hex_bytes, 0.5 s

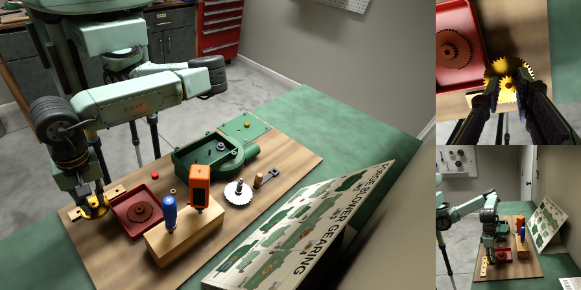R -264 528 346, 0 100 0, -85 0 -52, 21. Camera 623, 5 68 73, 100 -8 0

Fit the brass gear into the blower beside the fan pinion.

7984146048027FEC63FF6
